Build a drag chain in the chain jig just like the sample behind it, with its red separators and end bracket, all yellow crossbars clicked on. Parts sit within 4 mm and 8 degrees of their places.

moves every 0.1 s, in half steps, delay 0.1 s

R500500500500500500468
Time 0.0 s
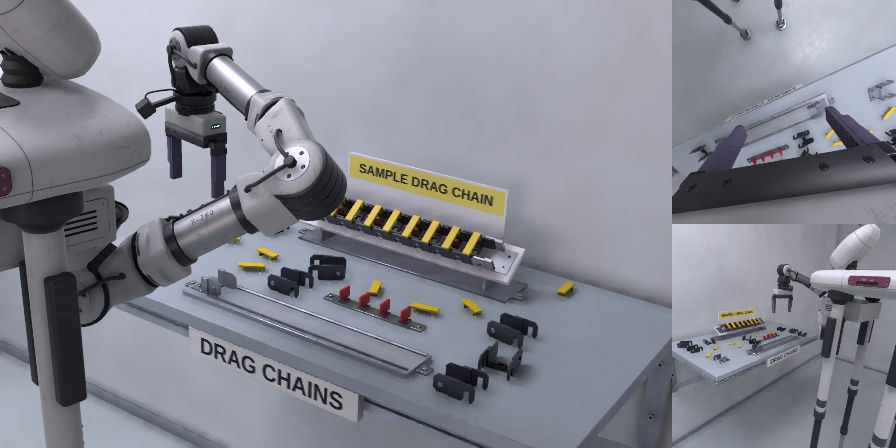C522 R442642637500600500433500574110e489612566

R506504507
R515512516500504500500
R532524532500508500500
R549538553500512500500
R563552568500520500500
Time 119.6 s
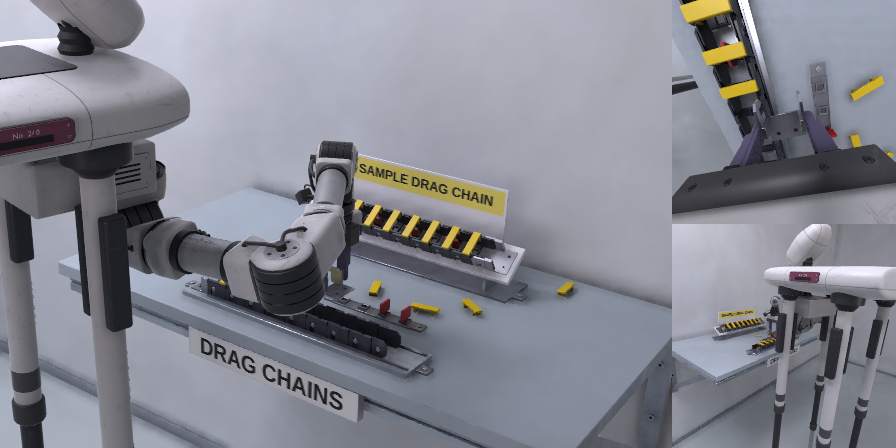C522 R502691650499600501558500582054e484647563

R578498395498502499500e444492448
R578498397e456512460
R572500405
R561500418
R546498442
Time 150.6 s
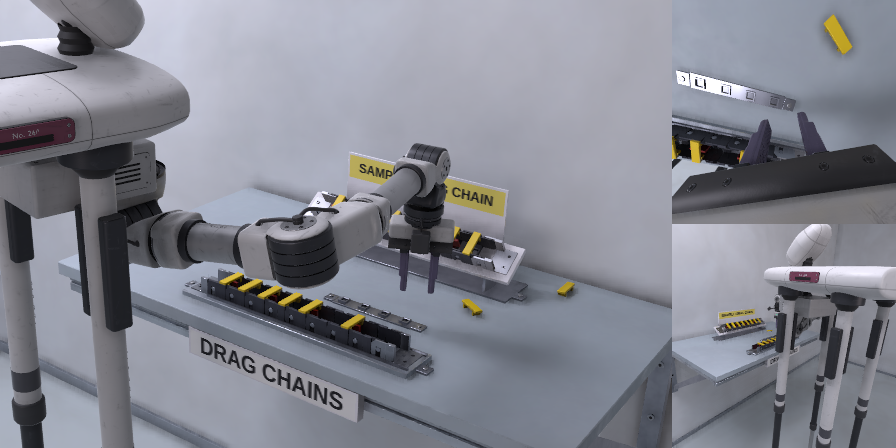C522 R541690649499600500600501493038e491641574

R604514567499450497500
R587528555502460496500
R556534532502474496500
R526532514499486497500
R507520503
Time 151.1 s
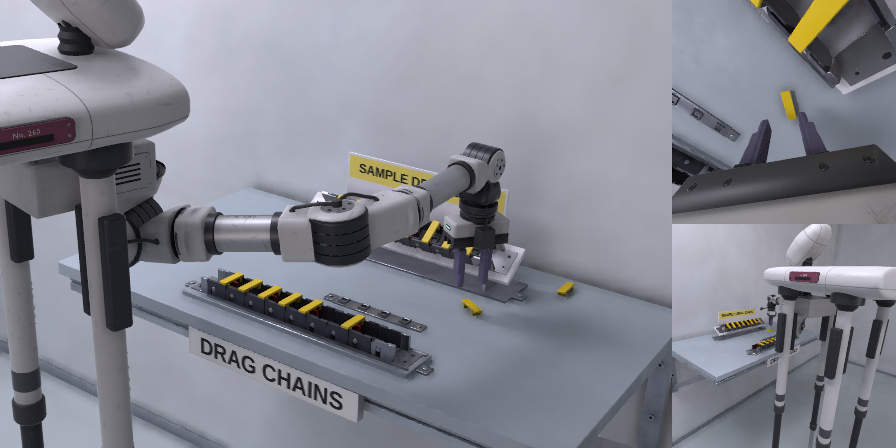C522 R565695665499600500594501535038e502645600

R502508501
hold
hold
R501510498
R503520499
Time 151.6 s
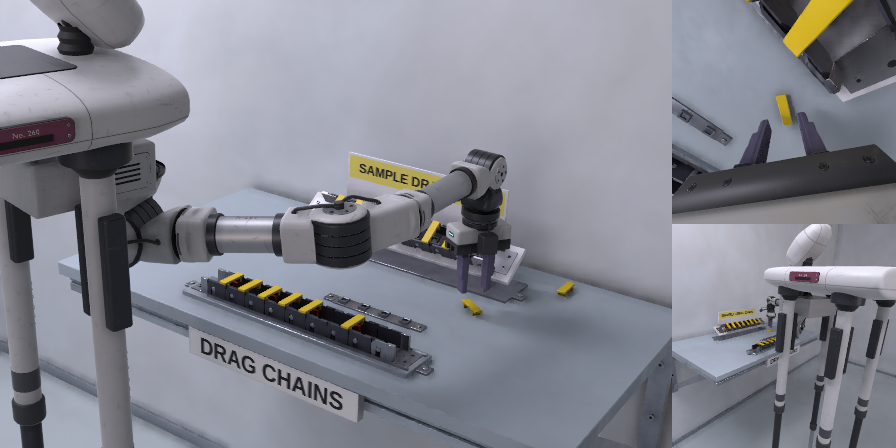C522 R566698665500600499593500537038e503646601

R502532501
R499542502
R500538500
R500524500503500499469
R500512500
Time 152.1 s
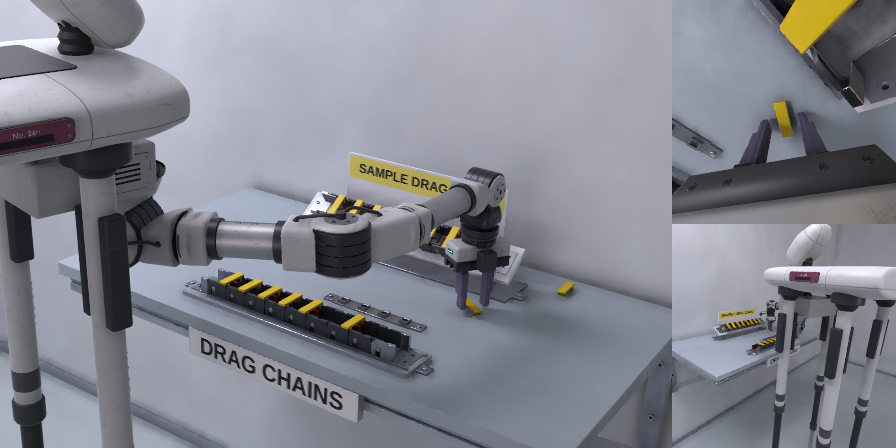C522 R566707665500600500593500537038e503650600

hold
hold
hold
hold
R500496500
R500484500
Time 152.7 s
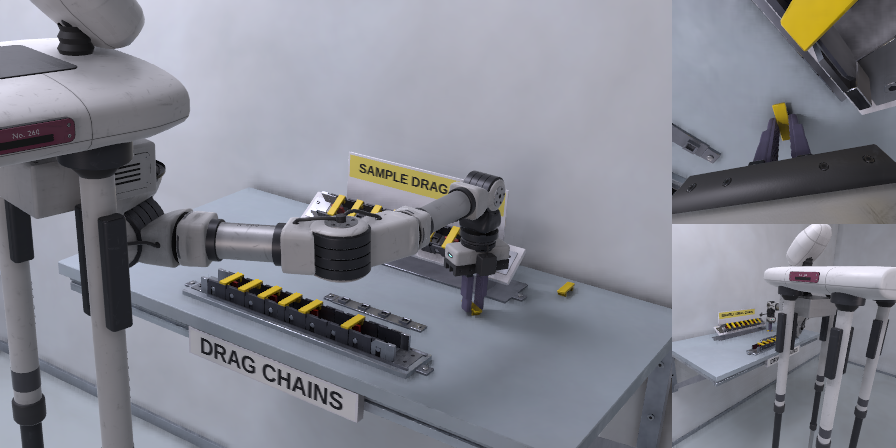C522 R566708665500600501593500537015e503651599

R497466497500504500500
R486442487500514500500
R469428473499526502500
R441442447499540502500e473476429
R416468424500552500500
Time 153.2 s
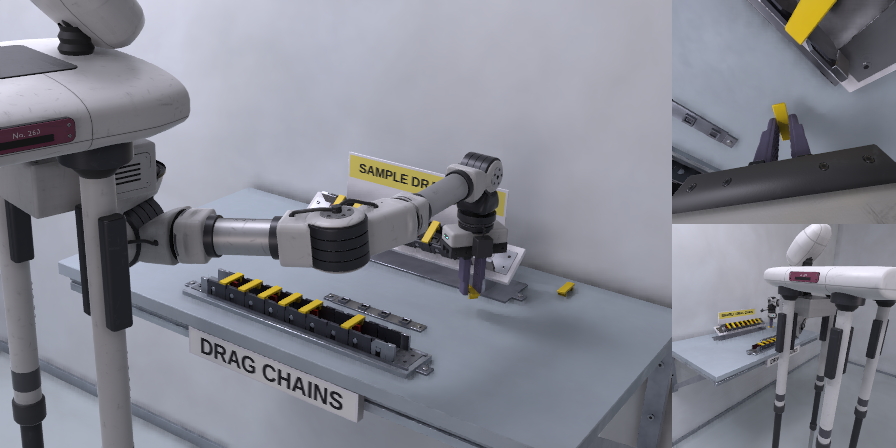C522 R563696662500600500596499527015e501645595

R402488411500560500500
R399498408501564503500
R396502409500566504500
R398502410500562504500
R406502416499552502500
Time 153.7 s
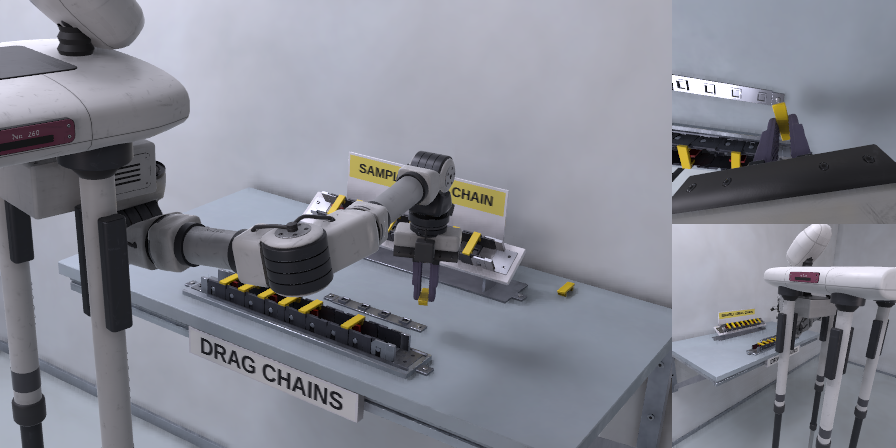C522 R538692640501600500596499472015e485642565

R417502427499542502500
R439502446499528502500
R462502467501514503500
R482500485
R495500496500502500500
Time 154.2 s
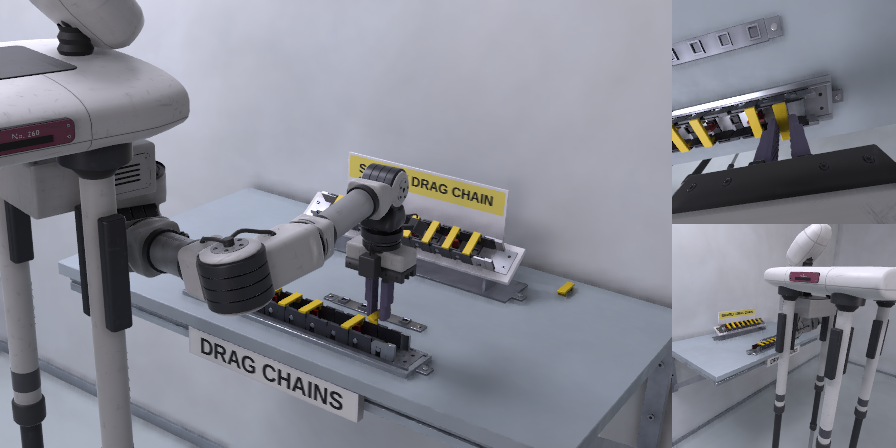C522 R519692623501600500582500442015e466641549

hold
hold
R502512501499500502500
R502524501497500503500
R502528501
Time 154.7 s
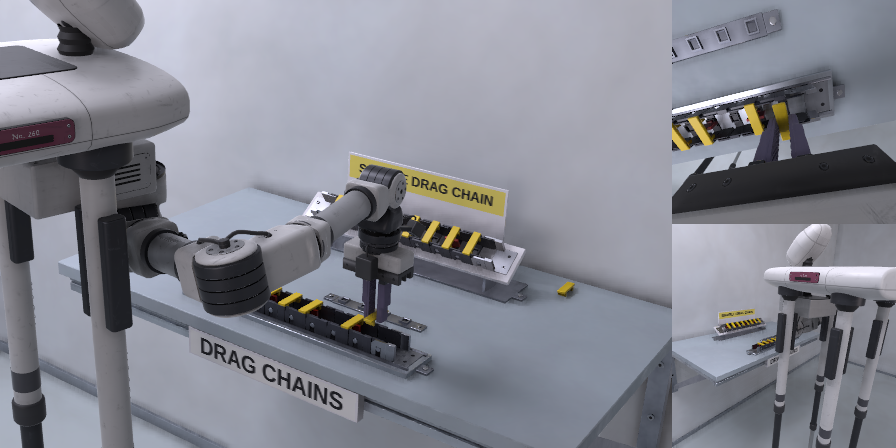C522 R518693622500600500581500442015e466641548

R499526502
R499522502
R500518500
R500514500
R500514500
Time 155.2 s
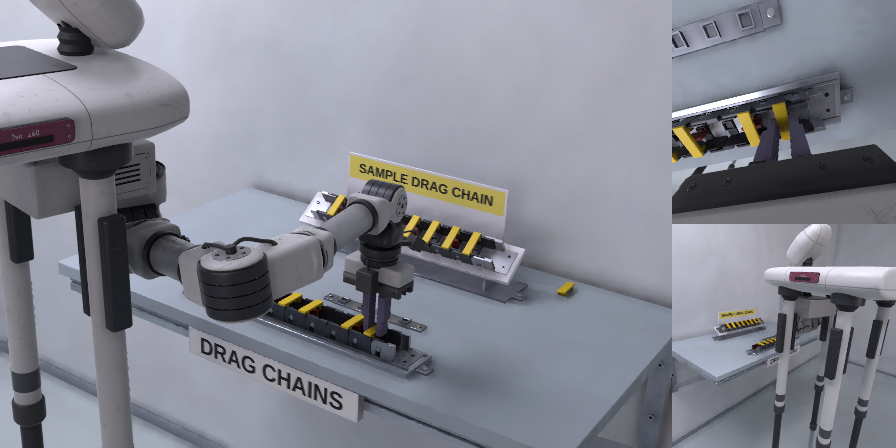C522 R518699622499600499581500442015e467643549

hold
R500514500
hold
hold
R500506500
R500502500499500502513
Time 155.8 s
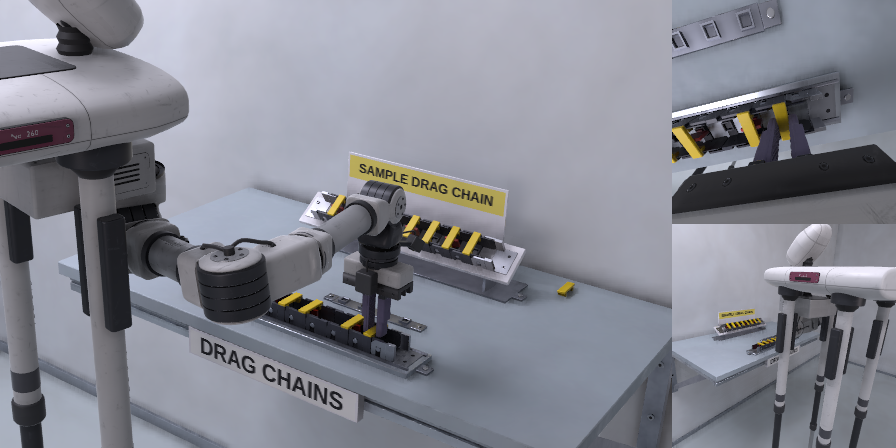C522 R518699622500600499581499442015e467644548

R500500500
hold
hold
hold
hold
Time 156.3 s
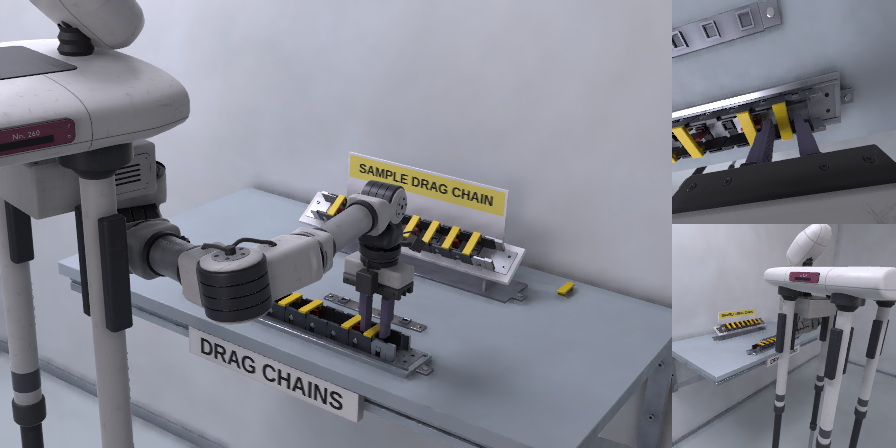C522 R518699622499600499581500442028e467644548

R500498500
R500488500
R500478500
R500474500
R500476500e503496503
R500484500
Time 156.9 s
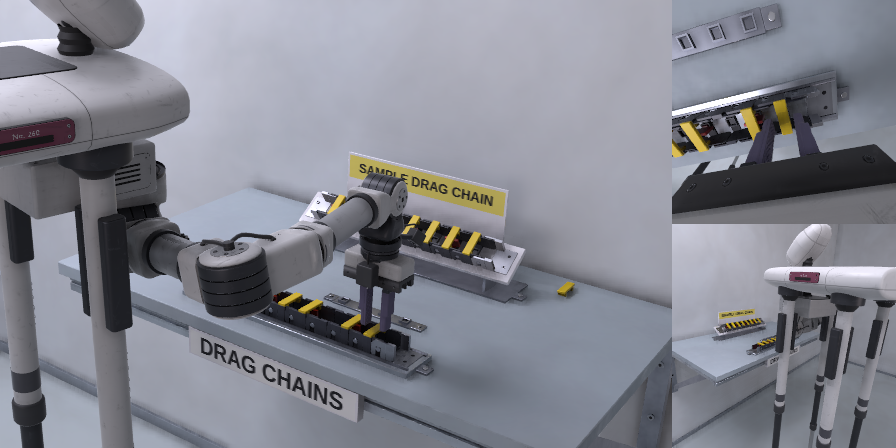C522 R518695622499600499581500442028e467642549

hold
hold
hold
B500499500
B501497500
B502494500
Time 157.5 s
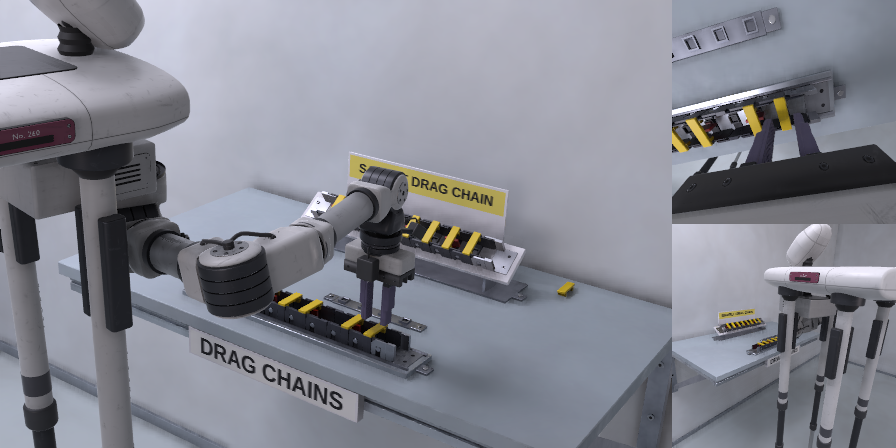C522 R519693622499600499581500442028e467642549

B503490500
B504486500
B506482501
B507479501
B507477500
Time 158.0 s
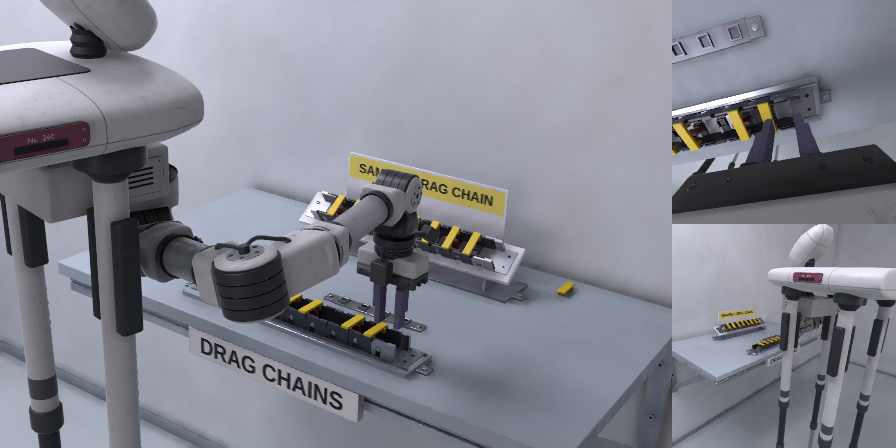C522 R525693619499600499581500442028e473642546

B508474500
B509471501
B510468501
B511466501
B511464500
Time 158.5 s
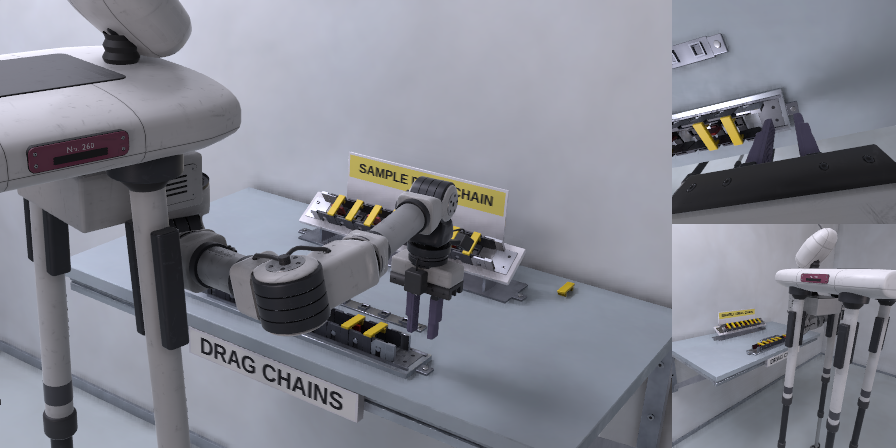C522 R539693611499600499581500442028e486642538

B512462500
R500500500 B513460501
B513458501
B513457501
B514456501
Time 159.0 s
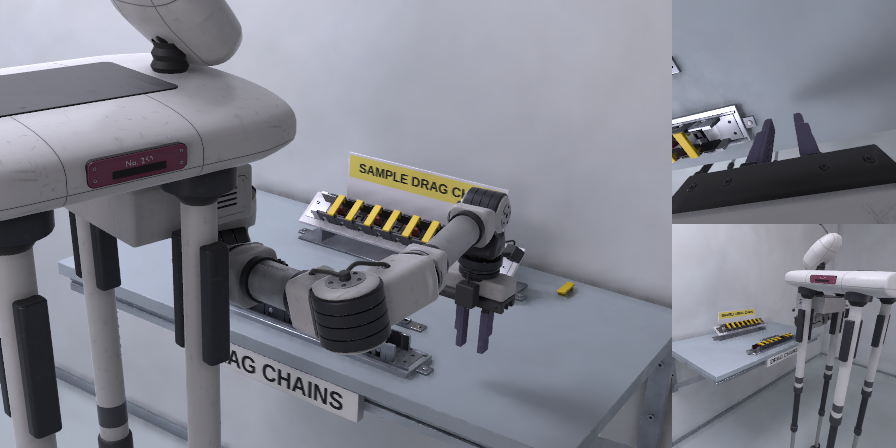C522 R558693600499600499581500442028e505642527

B514456501
B514455501
B514455501
B514455501
B514456501
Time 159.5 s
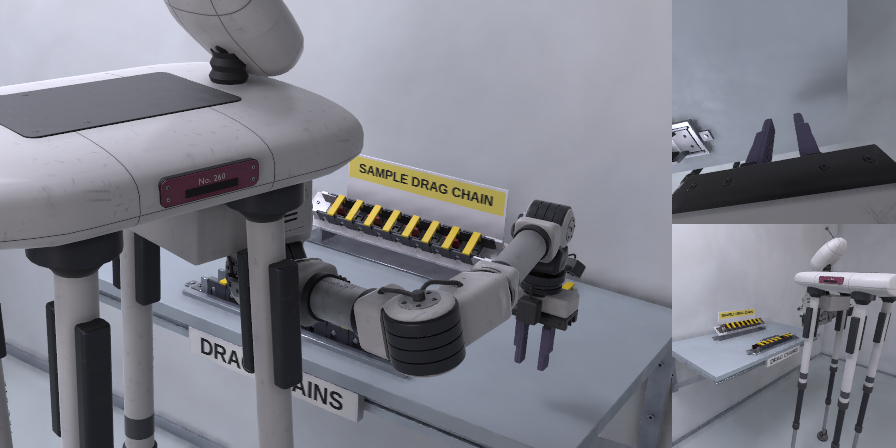C522 R580693588499600499582500442028e527642515

B514456501
B513457501
B513458501
B513460500
B512462500
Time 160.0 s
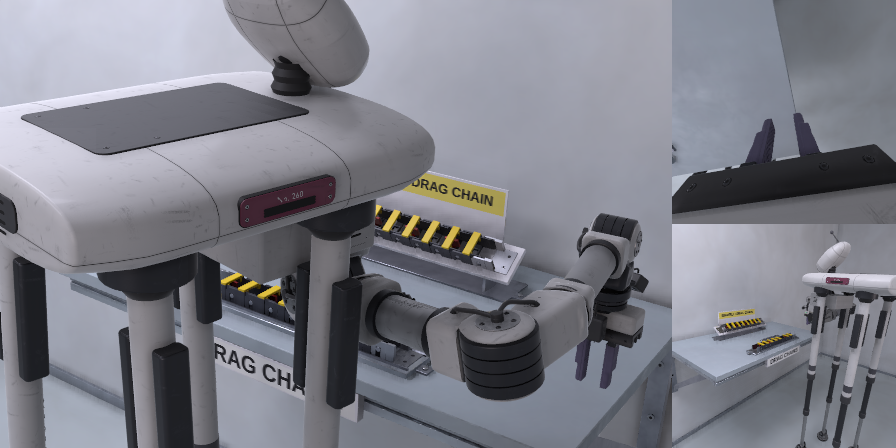C522 R602693576499600499582500443028e549642503

B511464501
B511466501
B510468501
B509470501
B508473500
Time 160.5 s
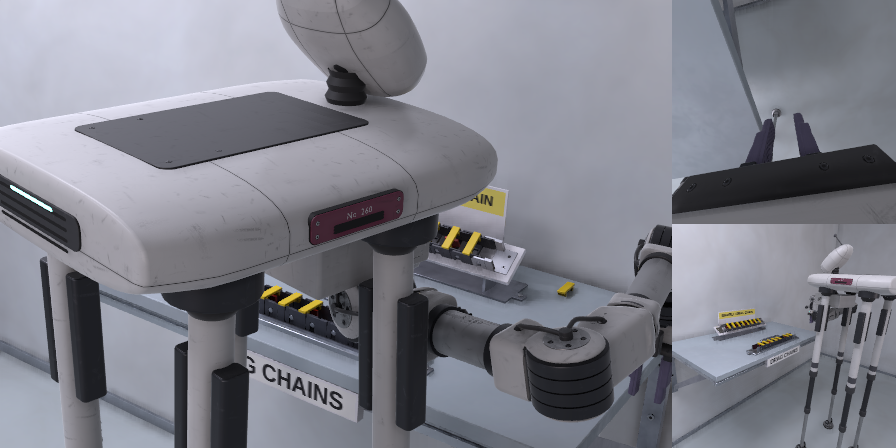C522 R619693567499600499582500443028e567642493

B507477500
B507480500
B506483501
B504486500
B503489500
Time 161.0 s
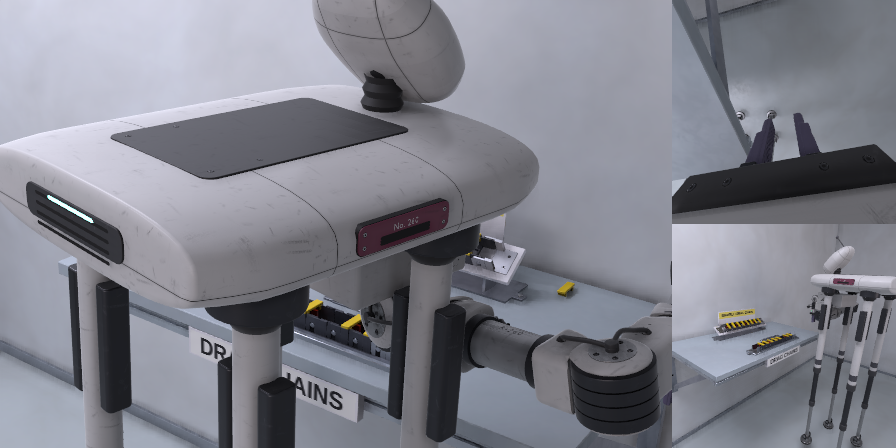C522 R629693561499600499582500443028e578642487

B502493500
B501496500
hold
hold
hold
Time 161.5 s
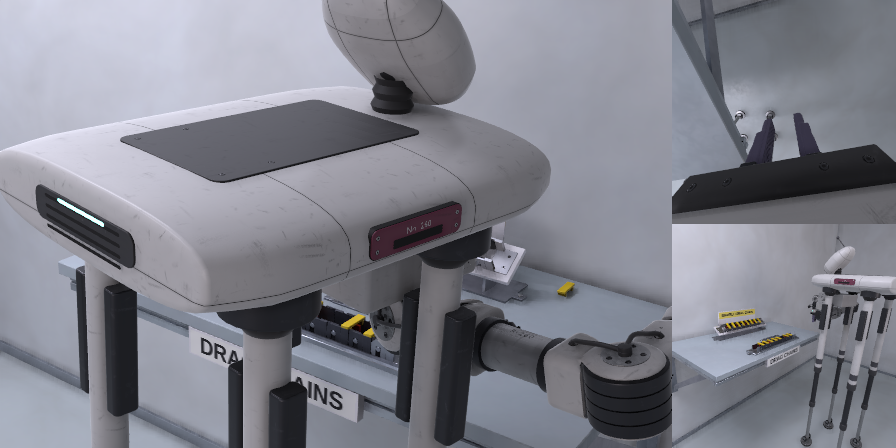C522 R631693559499600499582500443028e581642485

R499500502500500500510
R498500514500494500500
R496502533500486500500
R493502563500472500500
R492504591500456500500
R488504613500438500500
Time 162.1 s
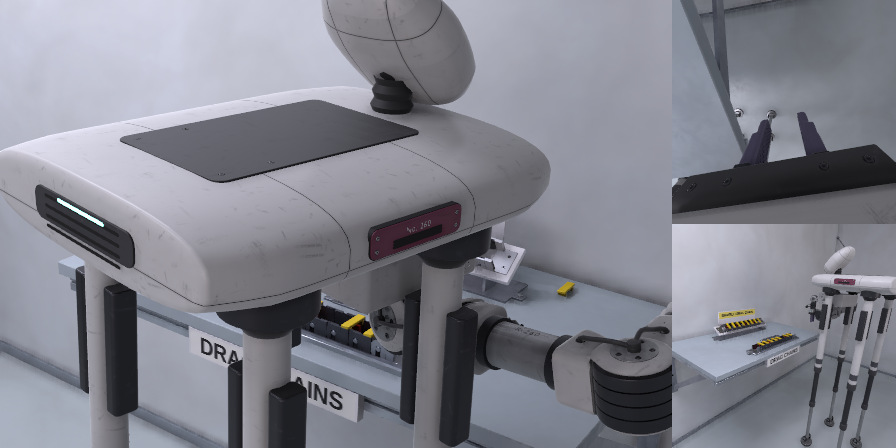C522 R630693567499600499588500453038e586642489

R487504626500422500500
R485504625500414500500
R486506619500412500500
R488504613500412500500
R488504609500410500500
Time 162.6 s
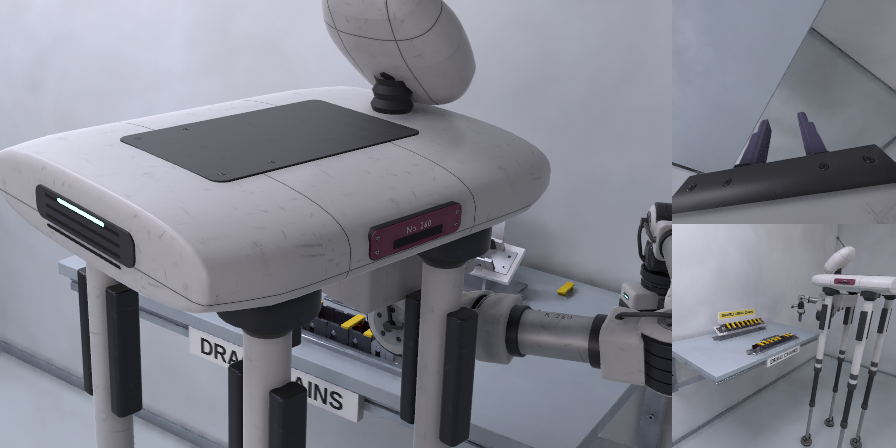C522 R627695599500600498598500522038e605643512

R487504606502410501500
R488504604502412501500
R490504603500412500500
R490504605500410500500
R487502606500410500500
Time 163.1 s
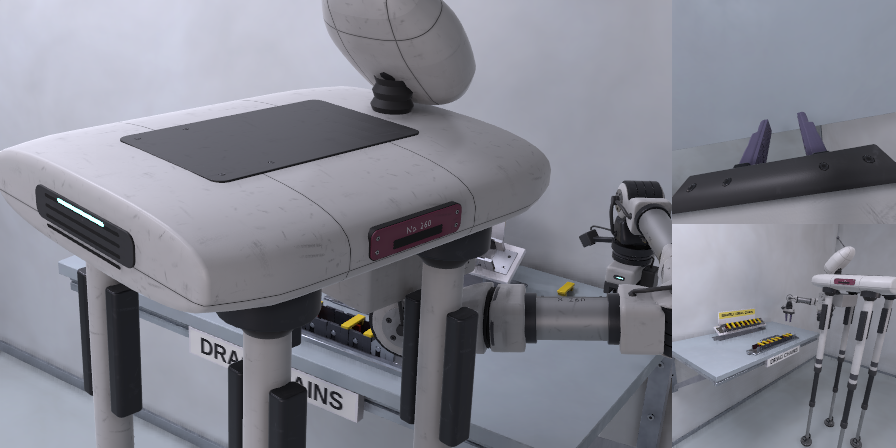C522 R623696628501600498549501587038e616645538

R487502606502410501500
R487504611502410501500
R486504617502410501500
R486504623500412500500
R485504625500418500500
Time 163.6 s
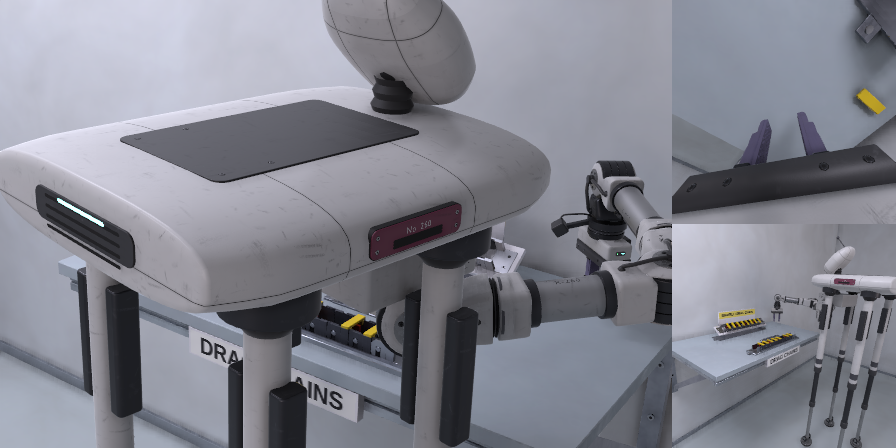C522 R619697658500600499466501594038e618646567

R486504619502430501500
R488504604503446499500
R493502574503466499500
R497500545503480499500
R500500520
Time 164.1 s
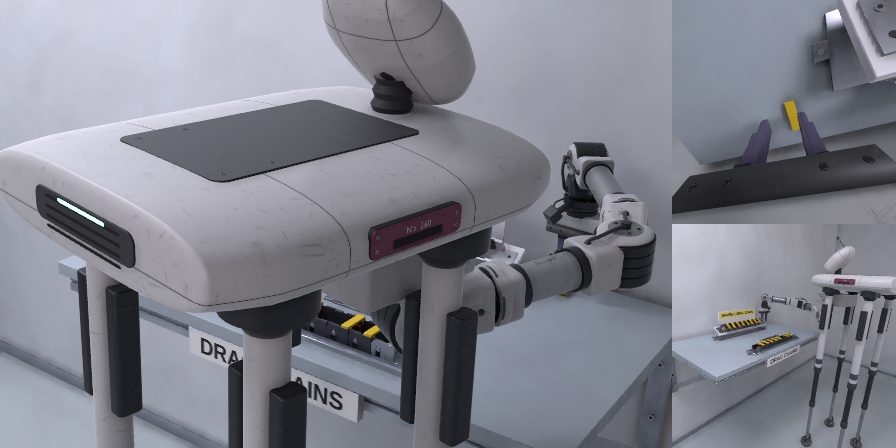C522 R615698686500600499420500560038e609647596

hold
R500500500
R500500500500500500500
hold
R500502500
R499508502
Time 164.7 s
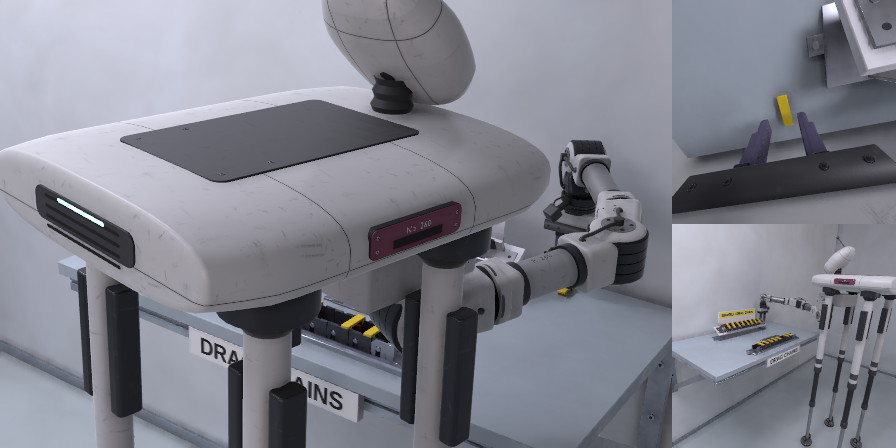C522 R615698689500600500418500557038e608647598

R498518504
R498532504
R501542503
R502536501
R500524500500500500469
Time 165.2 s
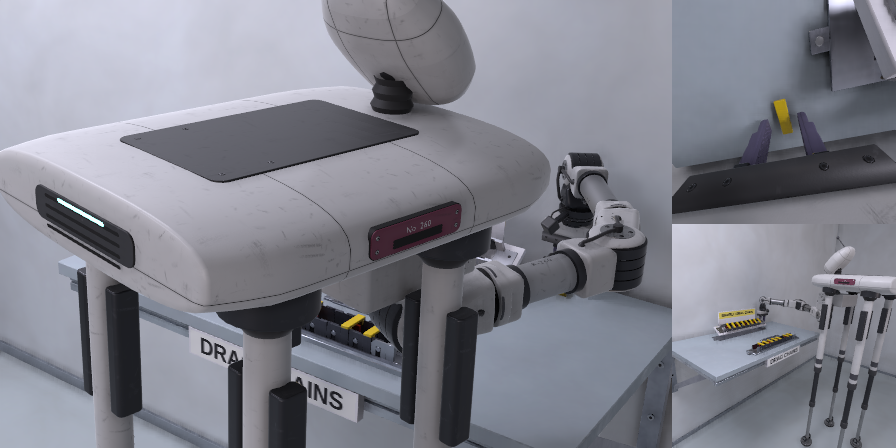C522 R615705689500600500418500557038e608650599

R500512500
hold
hold
hold
hold
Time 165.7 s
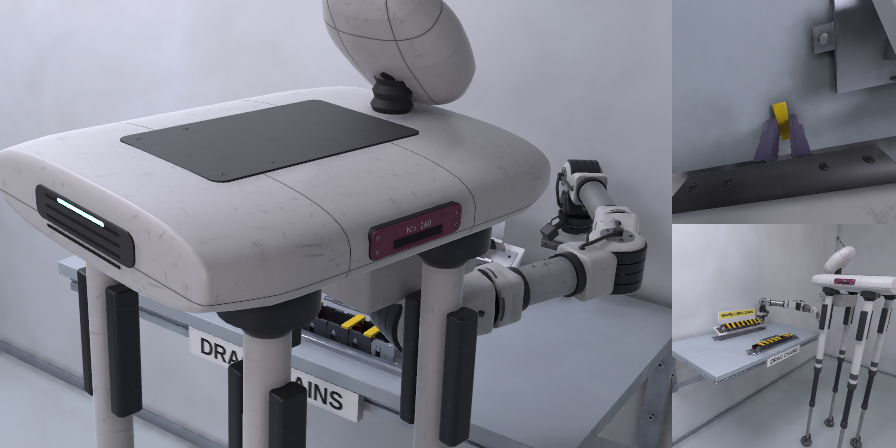C522 R615708689500600500418500557015e608652599

R500498500
R500484500
R496468498
R489444486
R478428470e511470472
R457440441e523480445
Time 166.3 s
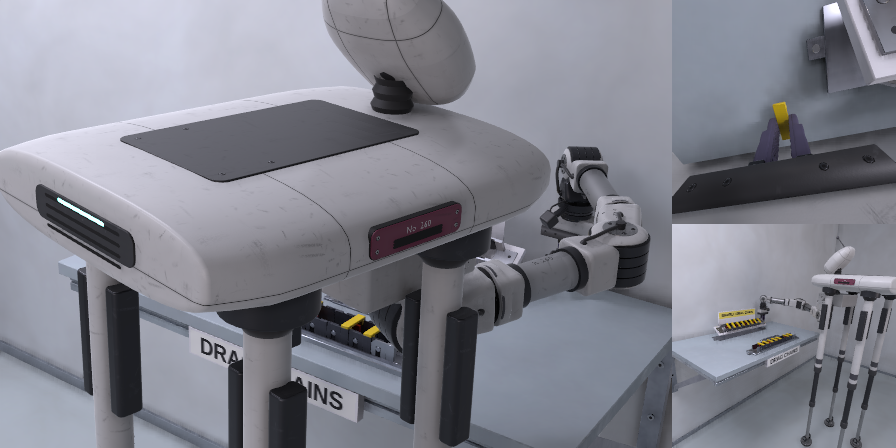C522 R613699687500600500418500557015e609648598

R436466414
R422488401
R412498399
R402502405
R396502415
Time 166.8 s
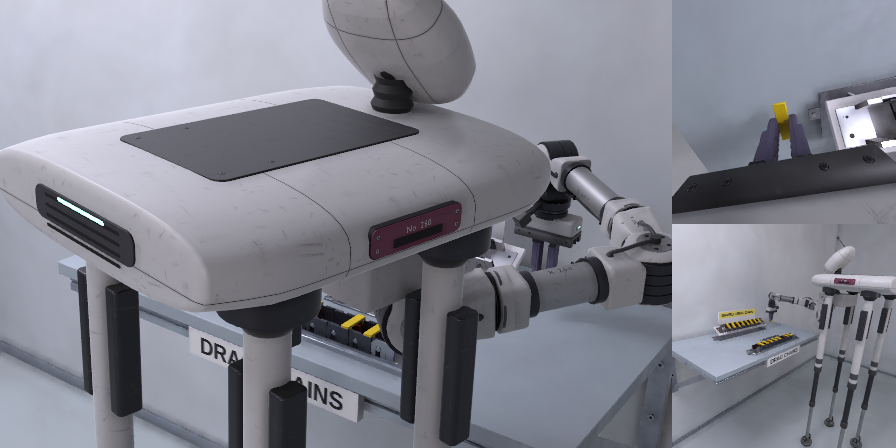C522 R594692664501600501418500557015e616645578

R389502425
R383502434
R378502445497502501500
R374500454
R369500465
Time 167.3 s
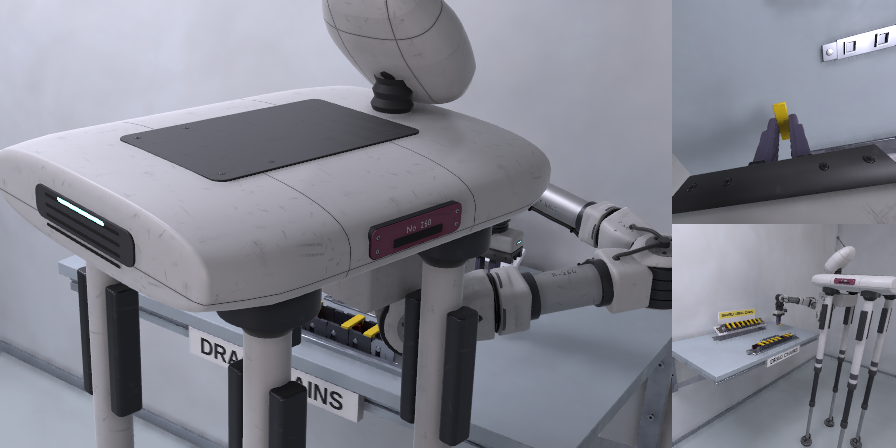C522 R564692645501600500418501558015e617643571

R367502473
R366502481
R365500487
R363500488
R364500489
